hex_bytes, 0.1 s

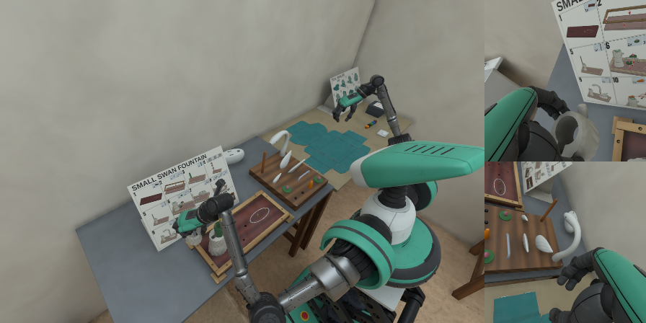R 532 615 1017, 1 100 0, -100 1 -5, 31, tips 15 23 125, 23 69 125, 6 70 125, -10 40 66, -21 39 60. L -144 730 436, -1 100 -1, 99 1 -12, 55, tips 15 -11 125, 24 -82 125, 6 -80 125, -10 -43 56, -22 -42 51. Base. Camera 889, 3 67 74, 100 -4 0

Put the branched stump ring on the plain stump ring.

800800800800800800AC68008008008008008008008008008008008008008008008278497968097F68E094D800800800800800800800800800800800800800800800800800800
